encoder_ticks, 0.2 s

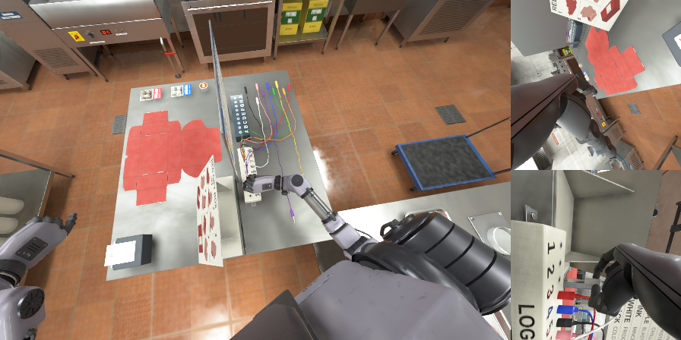R joints -18 10 110 86 -48 -140, 431 -137 100, 88 23 -42, -11 95 29, 1, tips 15 34 108, 22 56 109, 5 45 62, -12 43 55, -28 41 50. L joints 3 55 123 49 -59 -72, 545 431 353, 76 41 -49, -28 90 33, 71, tips 15 12 123, 26 -104 124, 5 -44 74, -11 -40 66, -27 -37 59. Torso joints 559. Base. Head -34 69. Camera 206 -32 843, 30 -20 -93, -57 -82 0
1848,2161,3295,3023,1505,456,1,15,34,108,22,56,109,5,45,62,-12,43,55,-28,41,50,2086,2676,3452,2601,1379,1224,71,15,12,123,26,-104,124,5,-44,74,-11,-40,66,-27,-37,59,559,0,0,2048,1656,2831

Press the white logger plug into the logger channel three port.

1847,2159,3295,3021,1504,457,0,19,45,103,21,46,103,5,45,62,-12,43,55,-28,41,50,2086,2676,3451,2602,1379,1224,72,15,12,123,26,-104,124,5,-44,74,-11,-39,66,-27,-37,59,559,0,0,2048,1657,2831
